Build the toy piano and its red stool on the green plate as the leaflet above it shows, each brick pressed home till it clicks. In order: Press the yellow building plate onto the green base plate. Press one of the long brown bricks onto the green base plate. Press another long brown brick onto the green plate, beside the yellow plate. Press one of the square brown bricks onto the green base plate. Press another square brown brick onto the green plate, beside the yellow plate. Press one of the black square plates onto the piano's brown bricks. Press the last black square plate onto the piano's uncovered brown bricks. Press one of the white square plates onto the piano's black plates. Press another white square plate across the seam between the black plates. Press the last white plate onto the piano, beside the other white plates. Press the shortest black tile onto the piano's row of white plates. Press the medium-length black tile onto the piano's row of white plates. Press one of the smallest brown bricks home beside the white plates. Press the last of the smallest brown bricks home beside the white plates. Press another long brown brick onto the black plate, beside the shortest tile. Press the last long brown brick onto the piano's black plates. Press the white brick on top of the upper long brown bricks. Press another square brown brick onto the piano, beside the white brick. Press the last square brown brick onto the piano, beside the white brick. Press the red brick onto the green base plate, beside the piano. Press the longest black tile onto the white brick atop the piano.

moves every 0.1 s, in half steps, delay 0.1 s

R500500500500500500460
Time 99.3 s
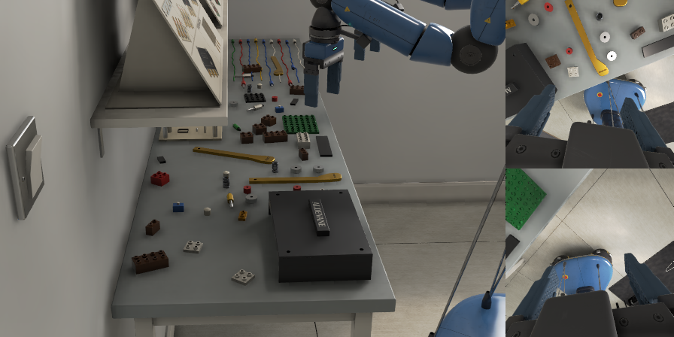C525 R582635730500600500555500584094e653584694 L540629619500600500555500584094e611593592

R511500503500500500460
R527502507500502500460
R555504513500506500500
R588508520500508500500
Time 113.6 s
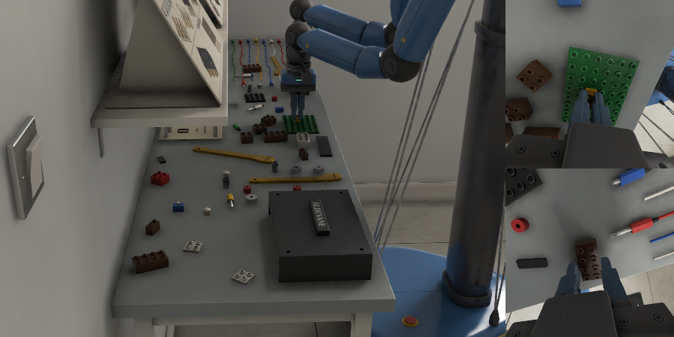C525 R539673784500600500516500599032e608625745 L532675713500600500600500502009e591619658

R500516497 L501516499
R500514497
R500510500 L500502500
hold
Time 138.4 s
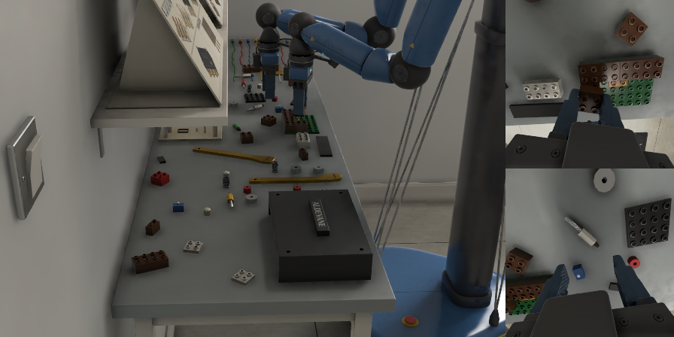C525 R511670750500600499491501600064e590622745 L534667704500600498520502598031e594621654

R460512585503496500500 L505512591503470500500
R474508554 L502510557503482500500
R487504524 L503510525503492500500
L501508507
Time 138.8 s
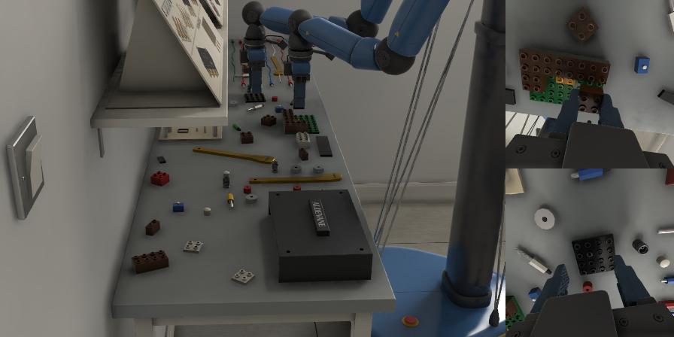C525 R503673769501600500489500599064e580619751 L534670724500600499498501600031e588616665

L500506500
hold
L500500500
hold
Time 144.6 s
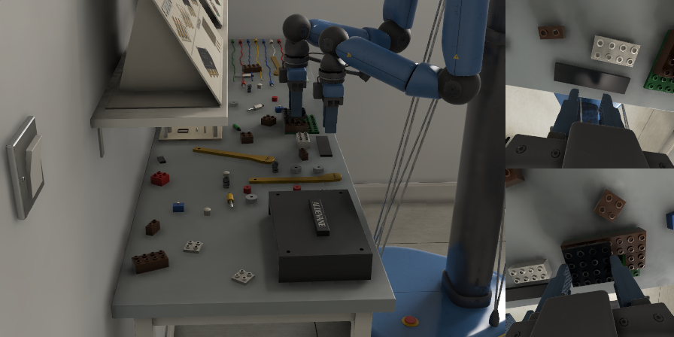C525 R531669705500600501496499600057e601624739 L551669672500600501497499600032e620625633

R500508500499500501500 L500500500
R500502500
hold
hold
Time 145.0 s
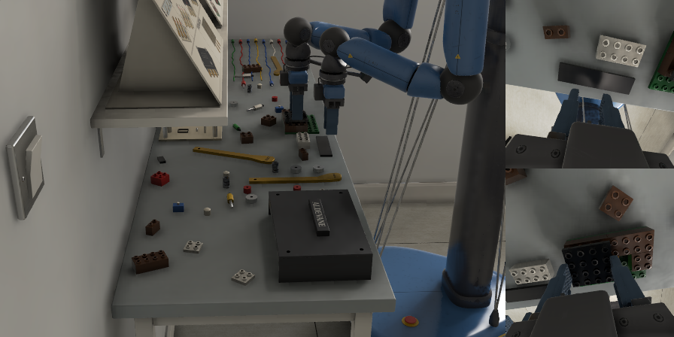C525 R531670705500600500497500600057e602624740 L551669671500600500497500600032e620624633

hold
hold
hold
R501498499
hold
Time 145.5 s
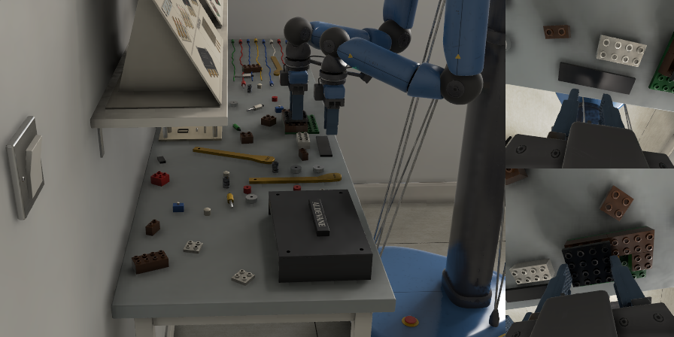C525 R531670705500600500496500600057e602624740 L551669671500600500497500600032e620624633

hold
hold
R500508500
R499516501 L500500500
R500512503
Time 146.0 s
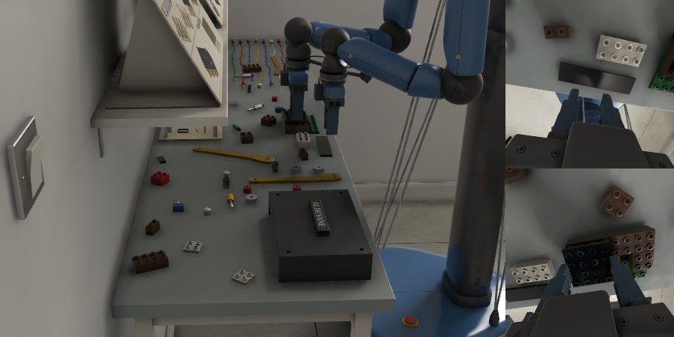C525 R531671704500600500496500600057e602624740 L551669671500600500497500600032e620624633

hold
hold
R500512500
R500524500
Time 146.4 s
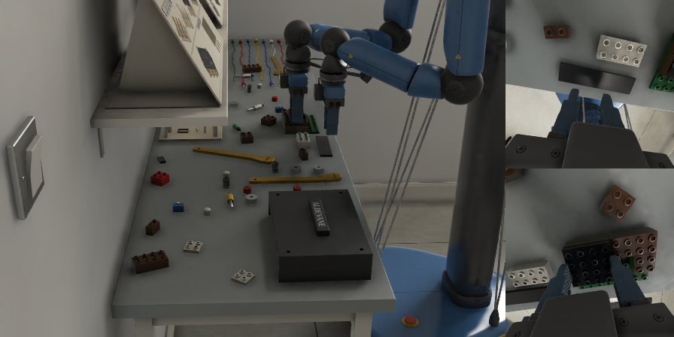C525 R531672705500600500496500600057e602624740 L552669671500600500497500600032e620624633

R500534500
R500542500
R500538500
hold
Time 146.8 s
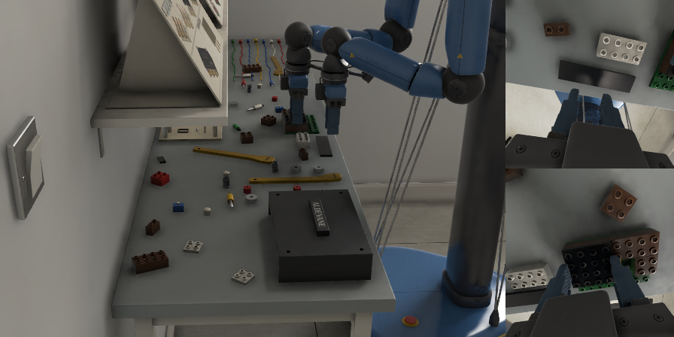C525 R531673705499600500497500600057e602624740 L552669671499600500497500600032e620624633

hold
R501520501500500497510 L489496483500500500500
R501504501500500497507 L480490463500500503500
R500500500 L471478436499500507500
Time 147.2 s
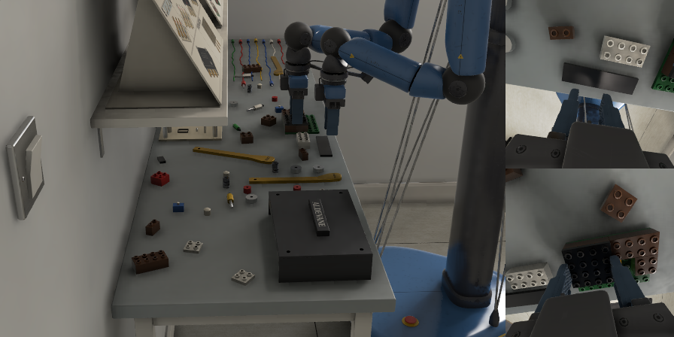C525 R531673705500600500497500600057e602624740 L551669669499600500497500600032e621624633

L465470411496500513500
R503500500 L464464395494500514500
L461464389494500514500
L458464387494500514500
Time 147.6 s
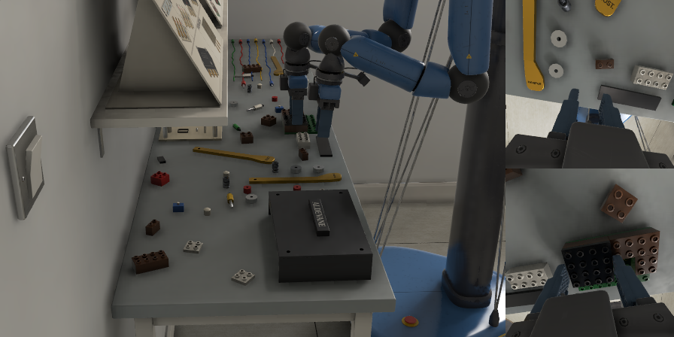C525 R531673705500600500497500600064e602624740 L543662649490600498497502600032e624624634

R499498501 L456464387494500514500
R496486510500500503500 L458466389494500514500
R490470524500500506500 L463468399494500514500
R478456555501500510500 L474476425496500510500
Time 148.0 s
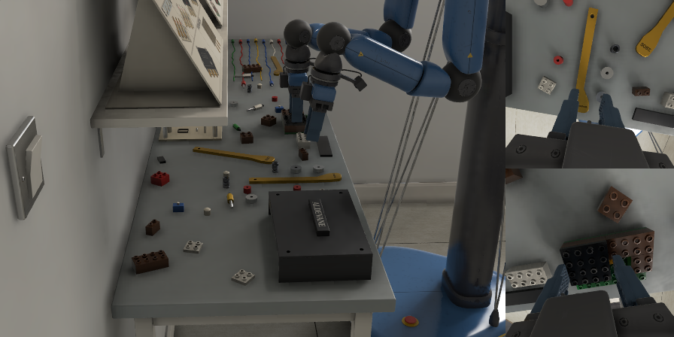C525 R531671706499600500497500600064e603624740 L534654625480598496497504600032e621625637

R470446586500500514500 L482484453497500506500
R462446604500500517500 L490492479497500503500
R460452613501500518500
R460456613503500520500
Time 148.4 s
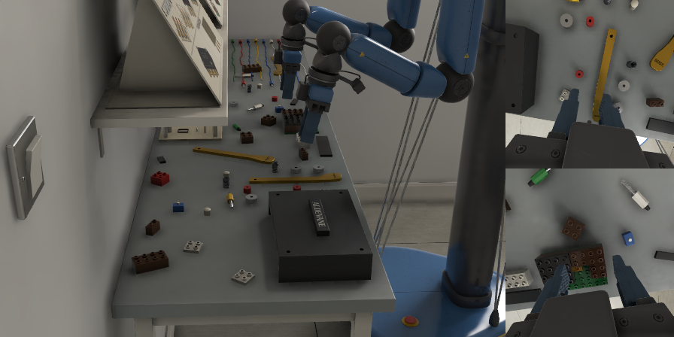C525 R524660725488599499497500600064e605625742 L530651616476597494497505600032e616625637

R461460603501500518500
R471470579503500514500
R481482549503500509500
R490492524
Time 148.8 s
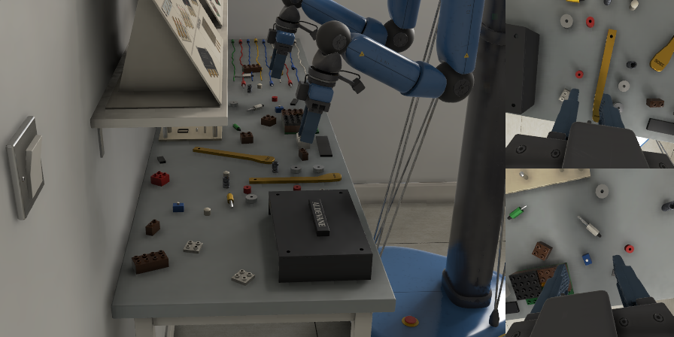C525 R517652745477597500496499600064e605625744 L530651616476597494497505600032e616625637

hold
hold
hold
B503501501
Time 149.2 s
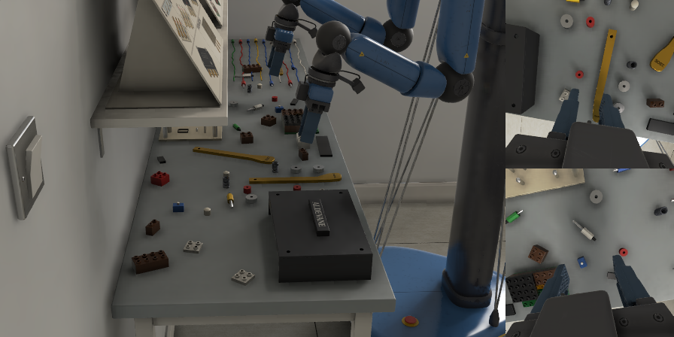C525 R516652747476597501496499600064e604625744 L530652616476597494497506600032e616625637

B509504501
B517509501
B525513502
B530516503
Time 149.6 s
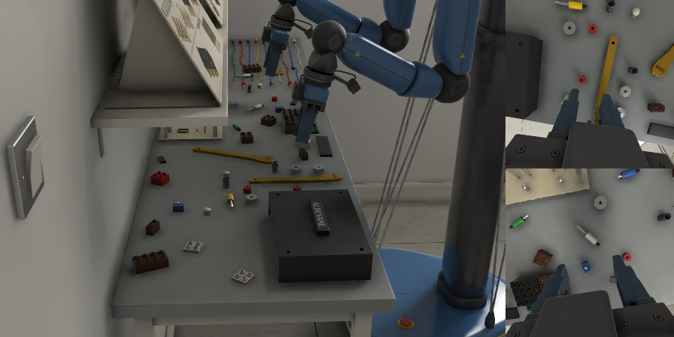C525 R512651744475597500496499600064e601625742 L526651613476597493496506600032e613625635

B532517503
B530516502
B526513502
B519510502
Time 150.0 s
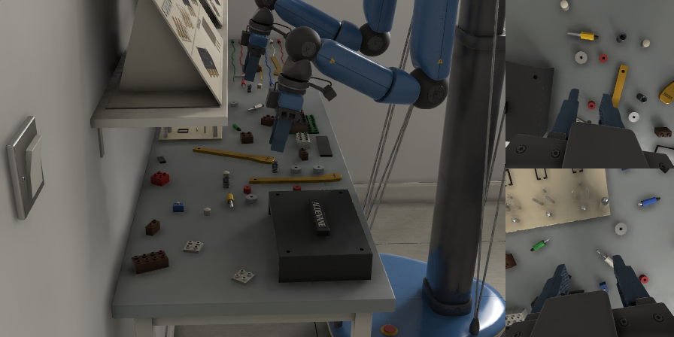C525 R496652735476597501495498600064e587625734 L512652604477597494496505600032e600625627

B510506501
hold
hold
hold
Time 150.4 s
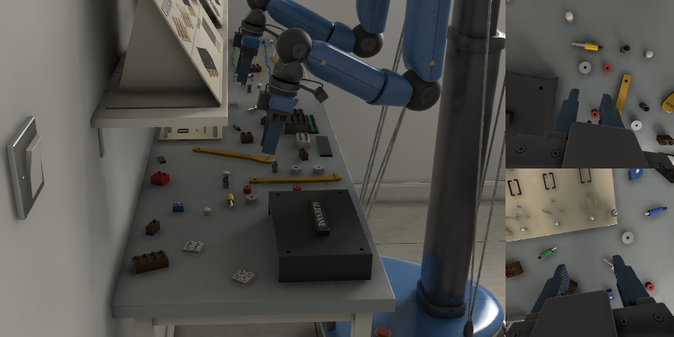C525 R493652732476597500495498600064e581625731 L509652602477597494495505600032e595625624

hold
hold
hold
hold
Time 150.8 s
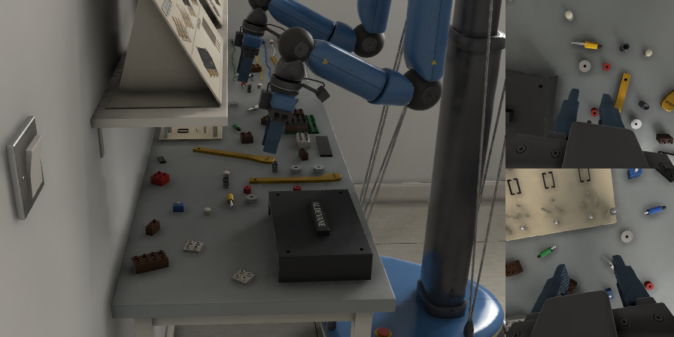C525 R493652733476597500495498600064e582625731 L509652602476597494495506600032e595625624

hold
R501498501
hold
R500504500 L500504500
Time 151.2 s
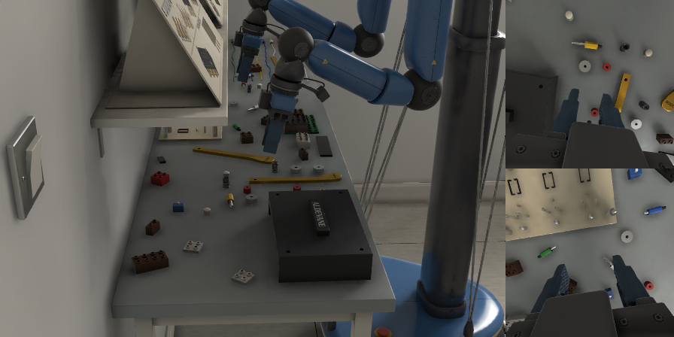C525 R493652733476597500495498600064e581625731 L509651602476597494495506600032e595625624

R500518500e500518500 L500518500e500516500
R500534500e500536500 L500534500e500536500
R501546499e500544500 L500544500e500544500
R500550500e503542500 L500550500e503542500
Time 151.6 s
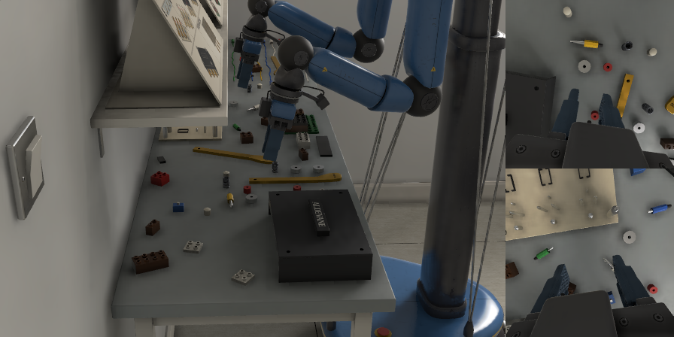C525 R493657733476597500495498600064e582628731 L509657602476597494495505600032e595628624

R500548500e503540500 L500548500e503540500
R500542500e500540500 L500542500e500540500
R500534500e497540500 L500534500e497540500
R500522500e494538500 L500522500e496538499
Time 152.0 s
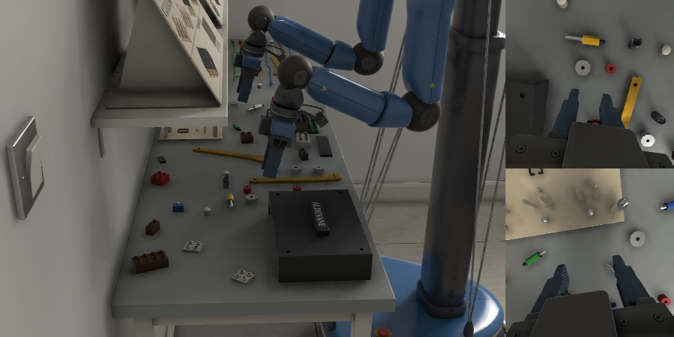C525 R493668733476597500495498600064e582638731 L509667602476597494495505600032e596638624

L500508500
hold
hold
hold
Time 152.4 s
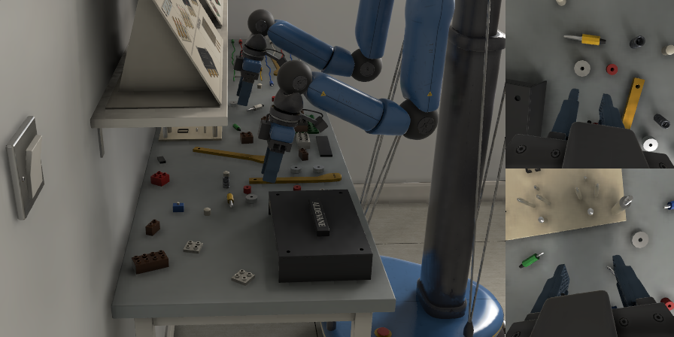C525 R493669733476597500495498600064e581642731 L509669602476597494495506600032e595642624

hold
R496494513496496501500
R488488528490492504500
R477478554484484510500
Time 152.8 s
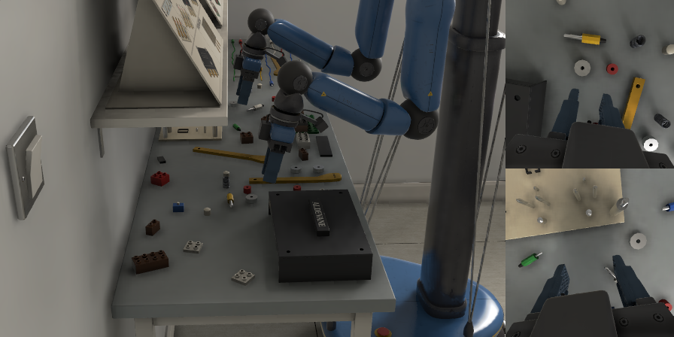C525 R492668735475597497493501600064e581642731 L509669602476597494495505600032e595642624

R463470576479476513500
R447472592474470517500
R434480599476464521500
R424496594481460524500
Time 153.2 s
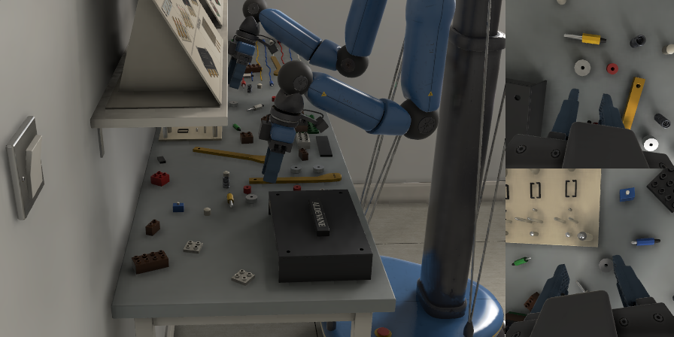C525 R483663752467591475472516595064e572641737 L509669602476597494495505600032e595642624

R416512586490460524500
R409526576504460521500
R405536566518460513500
R412540553534464497500
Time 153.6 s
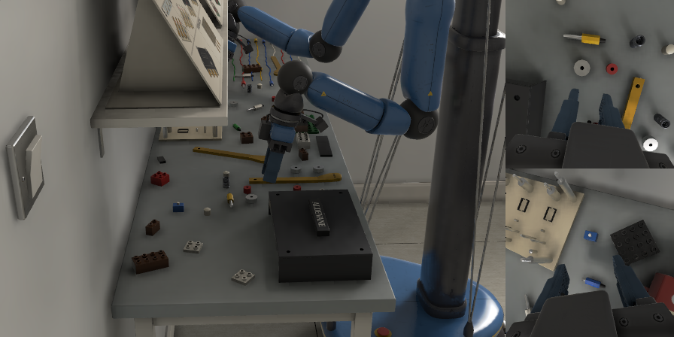C525 R464667771464584461442513581064e555634751 L509669602476597494495506600032e595642624

R426536539547470482500
R452528522551480466500
R477520508550490459500
R492508500540496466500
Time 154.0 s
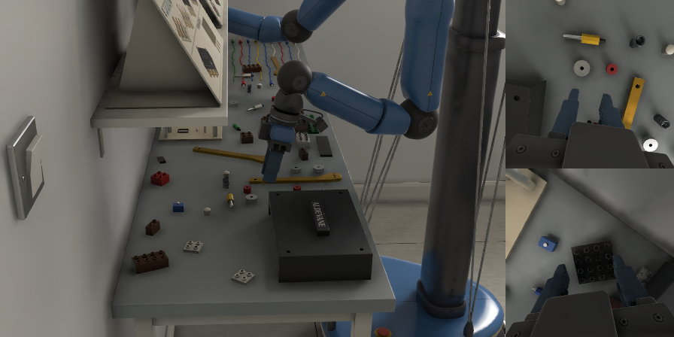C525 R451674779486598484428501569064e534620756 L509669602476597493495506600032e595642624

R497500497527500479500
R500498497514500492500
R501500499506500497500
hold
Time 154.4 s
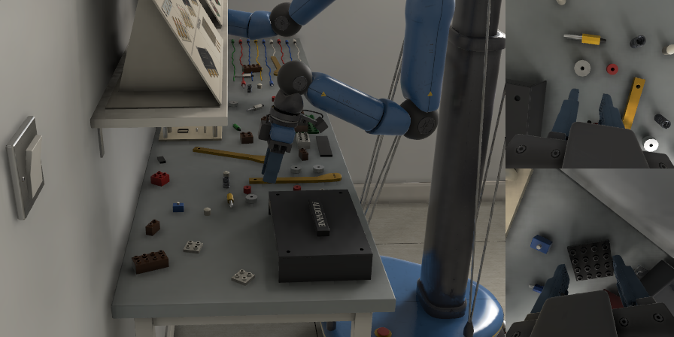C525 R450674779500600500427500568064e526615753 L509669602476597494495506600032e595642624

hold
R500504503
R500508506
R500514506
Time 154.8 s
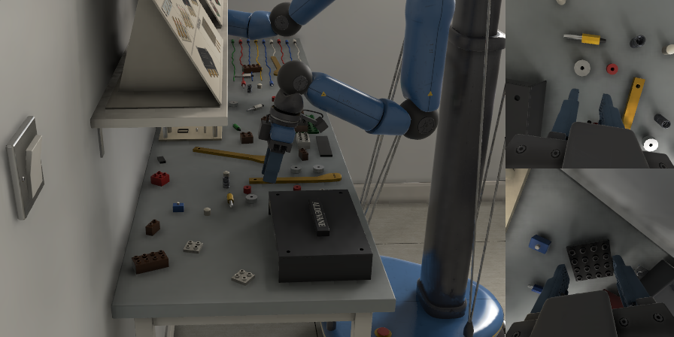C525 R450675779500600500427500569064e526614753 L509669602476597494495505600032e595642624

R501520501
R500518500
R500514500
hold
